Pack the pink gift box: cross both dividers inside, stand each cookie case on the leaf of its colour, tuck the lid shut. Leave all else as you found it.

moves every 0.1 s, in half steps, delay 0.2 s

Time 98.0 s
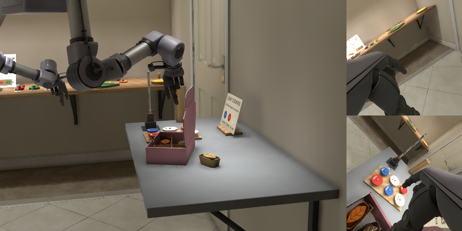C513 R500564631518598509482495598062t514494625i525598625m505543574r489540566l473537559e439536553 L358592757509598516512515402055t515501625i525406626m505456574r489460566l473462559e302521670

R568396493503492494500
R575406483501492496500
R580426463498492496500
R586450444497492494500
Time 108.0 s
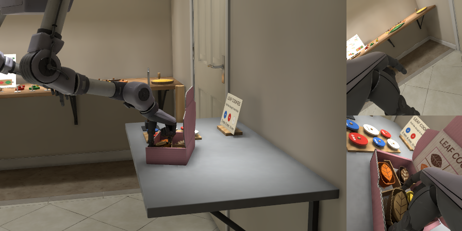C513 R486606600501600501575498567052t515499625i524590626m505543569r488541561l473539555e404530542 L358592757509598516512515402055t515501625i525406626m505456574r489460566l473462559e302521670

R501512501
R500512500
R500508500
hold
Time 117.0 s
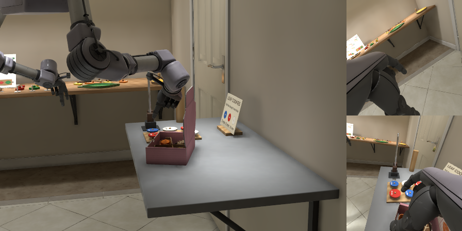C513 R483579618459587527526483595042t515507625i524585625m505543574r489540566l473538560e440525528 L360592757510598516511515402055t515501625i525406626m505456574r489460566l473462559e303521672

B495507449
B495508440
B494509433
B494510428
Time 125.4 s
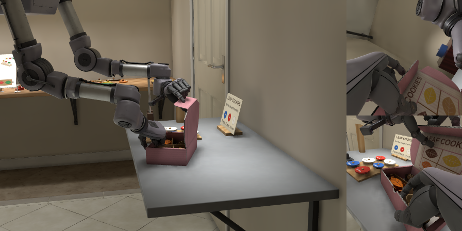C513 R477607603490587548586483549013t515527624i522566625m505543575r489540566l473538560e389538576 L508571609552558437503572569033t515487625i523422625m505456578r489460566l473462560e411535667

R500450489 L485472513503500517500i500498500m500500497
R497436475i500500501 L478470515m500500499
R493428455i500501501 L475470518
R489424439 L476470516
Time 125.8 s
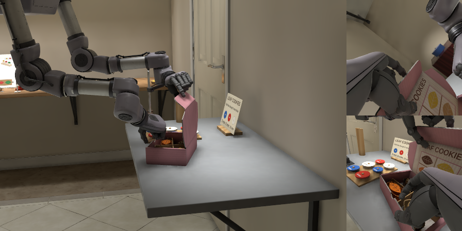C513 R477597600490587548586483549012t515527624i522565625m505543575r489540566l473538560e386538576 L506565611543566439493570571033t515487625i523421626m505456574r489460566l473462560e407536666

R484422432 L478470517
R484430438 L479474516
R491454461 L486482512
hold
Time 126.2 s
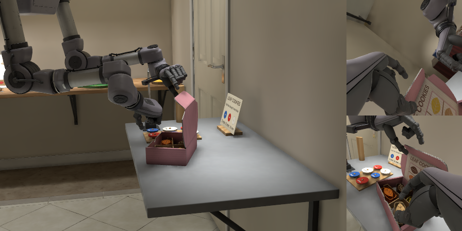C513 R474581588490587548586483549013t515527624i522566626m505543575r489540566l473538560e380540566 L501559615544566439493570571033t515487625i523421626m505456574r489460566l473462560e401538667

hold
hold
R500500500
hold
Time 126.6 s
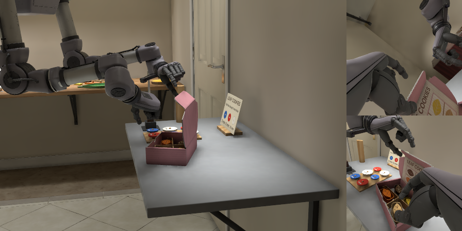C513 R474579586490587548586483549013t515527624i522566626m505543575r489540566l473538560e380540564 L500558615544566439493570571033t515487625i523421626m505456574r489460566l473462560e400538668

L501500499
hold
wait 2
R508498491504508498500i500501500 L507504510492496509500t500502500i500498500
R518496481508518497500t500496500i501505500 L516510521482490519500t500505500i501495500
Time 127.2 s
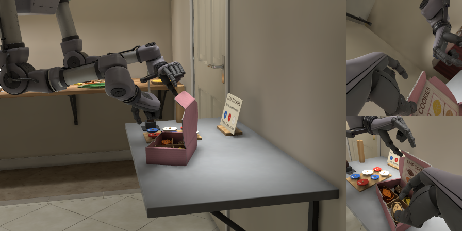C513 R474579586490587548586483549013t515527624i522566626m505543575r489540566l473538560e380540564 L500558615544566439493570571033t515487625i523421626m505456574r489460566l473462560e401538668

R529492470514528497500t500493500i501508500 L528518535474484533500
R539490462518536495500t500490500i501510500 L535522544468480542500
R547488456524542495500t500489500i501511500 L539524551466478547500
R549490458528544497500t500488500i501511500 L539526554464478549500
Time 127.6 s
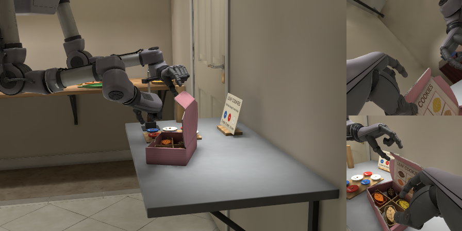C513 R480577580501582557593477530023t515521625i523573626m505543575r489540566l473538560e378539558 L505561621536564432471577556040t515491625i524416626m505456574r489460566l473462560e404537675

R546492458530542501500t500491500 L541526553466478550500
R546494461530538501500 L541528553467480552500
R544496462530534501500 L539528551469480556500
R543500466528530502500 L538530550472482556500
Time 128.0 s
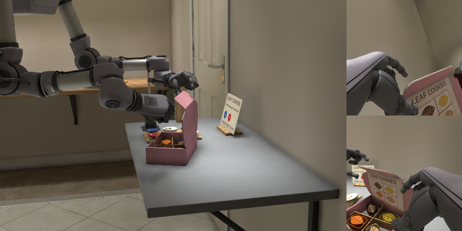C513 R490575572521569570597474497039t515509625i524584626m505543575r489540566l473538560e378539552 L513567632525556421436570530040t515491625i524416626m505456574r489460566l473462560e411535683

R542506465530528504500 L538534550472482556500
R542512468531528502500 L538534547474484556500
R539518471533526503500 L535538544476486557500
R533526477531522505500 L531538537479488551500
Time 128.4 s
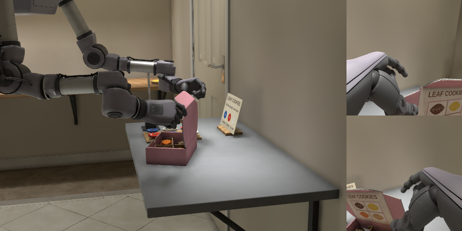C513 R500575565535552578594479471040t515509625i524584626m505543575r489540566l473538560e382538548 L521573642514546413409542508040t515491625i524416626m505456574r489460566l473462560e419532687

R526526481526518505500 L522536529484490543500
R517522488518512504500 L515526519489494531500
R507514496509506503500 L506516508496498516500
hold
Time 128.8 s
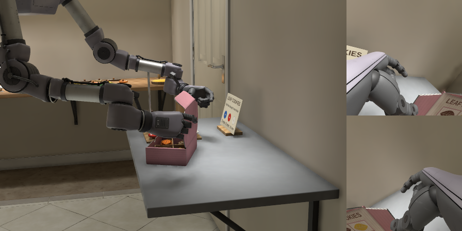C513 R506580561544538581589489457040t515509625i524584626m505543575r489540566l473538560e388537547 L526580648506538408401512498040t515491625i524416626m505456574r489460566l473462560e428527689

L500500500500500500500
hold
L500500500
R500500503 L500500497
R507500518500498500500 L500500480501502501500
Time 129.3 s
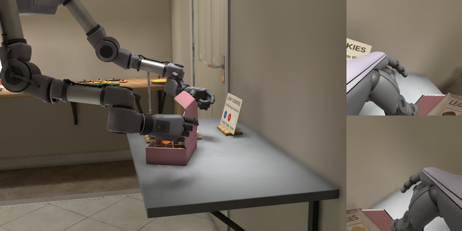C513 R506581561545538581589490456040t515509625i524584626m505543575r489540566l473538560e388537547 L526580649506537407401510498040t515491625i524416626m505456574r489460566l473462560e429526689

R515500536501494501500 L499502463501504501500
R519500546501494501500 L499500455501506501500
R520500549500494503500 L499500452500506503500
R518502548500494503500 L498500453500504503500
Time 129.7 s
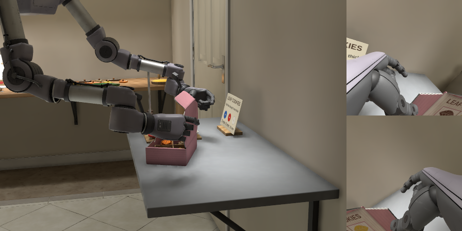C513 R508580566542538582590491458040t515509625i524584626m505543575r489540566l473538560e391537551 L526581644504538408400509500040t515491625i524416626m505456574r489460566l473462560e429526685

R519500546500494503500 L498500453500504503500
R518500545500494503500 L499500455501506501500
R518500545500494503500 L498502456501506501500
R511500527 L499502475
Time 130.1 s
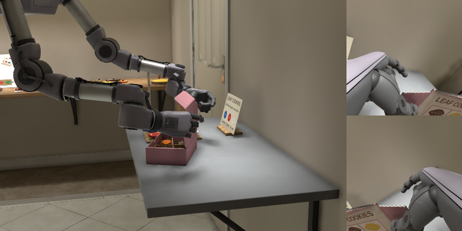C513 R512581576538538584592493461040t515509625i524584626m505543575r489540566l473538560e396537558 L525581634500538408400507503040t515491625i524416626m505456574r489460566l473462560e431526679

hold
hold
R500500500
hold
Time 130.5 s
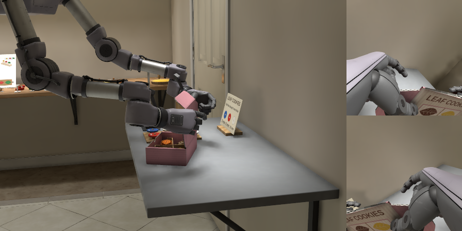C513 R514581581536539585593494463040t515509625i524584626m505543575r489540566l473538560e398536560 L525581629498539408400507505040t515491625i524416626m505456574r489460566l473462560e431526677

hold
R497502500501502499500t500504500i500498500 L496500502500498500500t500497500i500504500
R493500502500504497500t500507500i500494500 L493498502499496499500t500494500i499507500
R490500502500506497500t500510500i499491500 L490500502500494497500t500490500i499510500
R490500502500508497500t500510500i499489500 L490502502500492497500t500490500i499511500
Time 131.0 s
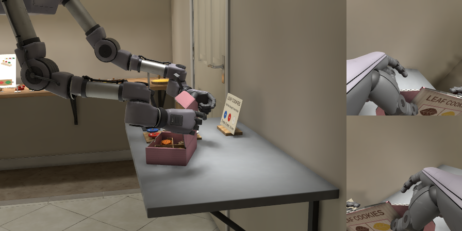C513 R513581581538538584592493462036t515512625i524582626m505543575r489540566l473538560e397537560 L524581629499538408400507504036t515489625i524419626m505456574r489460566l473462560e429527677

R492500503498510496500t500509500i499489500 L490502502498490496500t500492500i499511500
R489500506498512496500t500495500i499489500 L489500500497488494500t500506500i499511500
R489500506498516493500i499489500 L487500499498484493500i499511500
R489502506498518493500i499493499 L487500499498482493500t500495499i500503499l500500499
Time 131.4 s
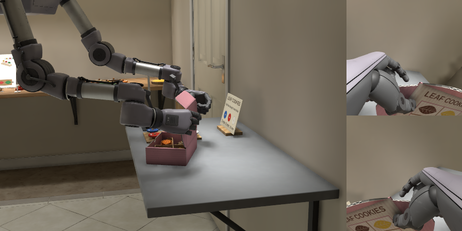C513 R512581581544538581589490456022t515519625i522568626m505544574r489540566l473538560e393538563 L522581630506538408401510497024t515483625i522432626m505456574r489460566l473462560e423531677

R489502509498518493500t500503499i500497499 L486500498498482493500t501477496i499512495m500500497r500500498l500500498
R488500510498518493500t500515498i499491496m500500498r500500499l500500499 L484500496498482493500t502463491i498522489r500500497l500500497
R489500512498516493500t502528494i499480491m500500497r500500497l500500497 L486500495498484493500t504459486i498528485m500500497r500500497
R490502510500514494500t503538489i497470484 L489500495497486494500t504469488i499519489m500500497r500500497l500500498
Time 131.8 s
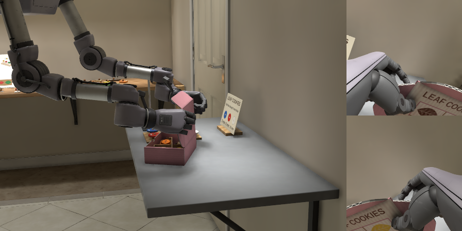C513 R510581582556536574582485445021t515516624i522560625m505544574r489540566l473538560e387539568 L520581630520536409402515485007t515473623i521447621m505456573r489460564l473462558e413535675

R496500507500510494500t503534488i498476486m500500497r500500497 L493500496498488496500t504473488i499518490m500500497r500500497l500500498
R496500504500506497500t503528489i498482490m500500497r500500497l500500498 L494500497500492497500t504474489m500500497r500500497l500500498
Rm500500497l500500498 Lt504474489i498520489m500500497r500500497l500500498
Rt504527489i498480488m500500497r500500497l500500498 L499500499499498499500i498522487m500500497l500500498
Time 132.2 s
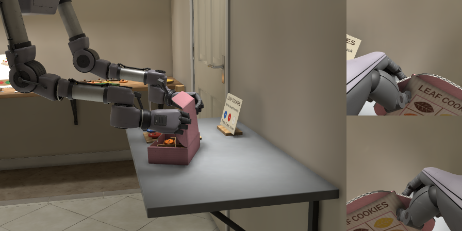C513 R508581584562535570578482440000t515532622i520545619m505544571r489541562l473538557e384539571 L518581629528535410404518477000t514465621i521451620m505455569r489459561l473462555e408536673

R503500503500502500500i498478487m500500497r500500497l500500498 Lt504476490i498521488m500500497r500499497l500499498
Rt504522492i499482490m500500497l500501498 Lt504480492i498517491m500500497l500499498
Rt503518495i499487494m500500497r500501497l500501498 Lt504484495i499512494m500500497r500499497l500499498
Rt502511497i499492496r500500498 Lt503490497i499508496m500500498
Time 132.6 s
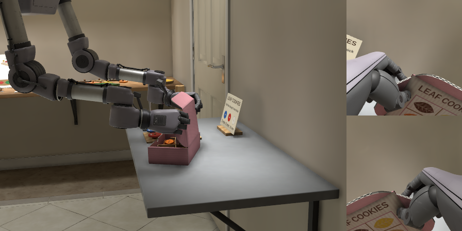C513 R508581584563535570578482439000t514532622i520545621m505544567r488542560l473538554e384539571 L518581629528534410404518477000t514465622i521452621m505455566r488458558l473462553e408536674

R501498501500500500500t501504499i500497498m500500501r500499500l500499500 L501500496500502500500t501496499i500503498m500501500r500500501l500500501
R503498500500498500500t500500499i500500499r500499501l500499501 L504500498501504501500t500500499i500500499m500501501
R506498497501492501500t500499499i500500499 L507500501500508503500
R507500490502488504500i500500499r500500501l500500501 L509500505502510504500t500500499i500499500m500500501
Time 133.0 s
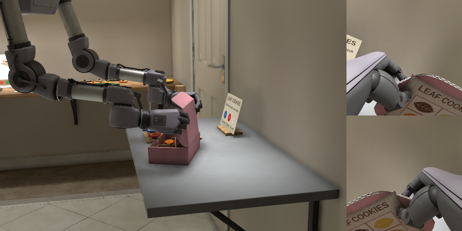C513 R508581584562535570578482440000t514531623i520546622m505544567r488541559l473538553e384539571 L518581629527535410404518478000t514466622i521451621m505455565r488458558l473461553e409536674

R502498480500488506500t501500500i500501500 L509500517502512504500t500500499
R494500469500488506500t500499500i500503500 L508500530500512506500t500501500i500497501
R479502455502492504500t501497501i501510503m500500502r500499502l500500502 L501500551500510506500t500503500i500496500r500501500
R466500440500494503500t501496501i501514503m500498504r500499504l500500503 L493500568i500497500
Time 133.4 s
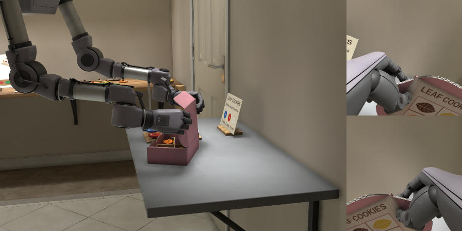C513 R508581580554536576584485447003t514528622i520547621m505544567r488542560l473538554e386539566 L520581632518536408402515486001t513468622i521449622m505455566r488458559l473461553e414534677

R456500430t501497502i501514504m500499505r500499505l500500504 L488500582501502501500t500502500i500498500m500500501
R454500429t500500501i501509502m500500505l500500503 L486502584t501501501i501494502m500501504r500501503l500501503
R472500454i500505501l500500502 L494500552t501501502i501491503m500501505r500501505l500501504
R490500482t500503500i500503500m500500502r500500501 L499500521t501501502i501491503m500501505r500501505l500501505
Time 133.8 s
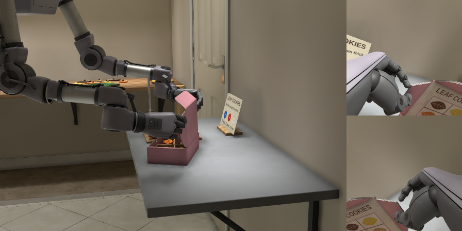C513 R500581567552537577585486449013t515525624i522562625m505543572r489540565l473538558e379539553 L518581648515537408401513489006t513471622i521445622m505455568r488459559l473462554e413534689

Rl500500501 L501498501i501494502m500501504r500500504
Lt501501501i500496501l500500502
Lr500500502
L496500499m500500501 B501502498
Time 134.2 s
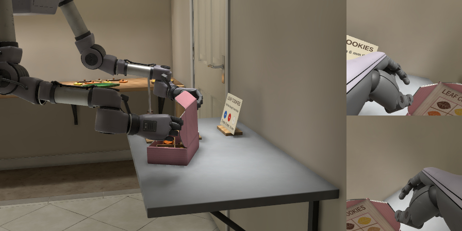C513 R499581564552537577585486449012t515527624i522565625m505543574r489540566l473538559e378538551 L518581651515537408401513489011t514472624i522436625m505457573r489460565l473463559e413534690

R499500501500498500500 L490500502500498500500 B503505495
R497500503501496501500 L485500505500496500500 B505508491
R496500502501496501500 L483500506500496500500 B506509489
R497500500500496500500 L484500502500496500500 B506509490
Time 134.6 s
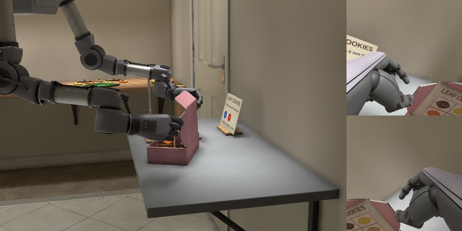C513 R499581565552537577585487449012t515527624i522565625m505543574r489540566l473538560e378538552 L517581651515537408401513489012t515473624i522435625m505457574r489460566l473462559e412535692

R497500500 L487500502 B505507492
R497500500500498500500 L493500502 B503504495
hold
hold
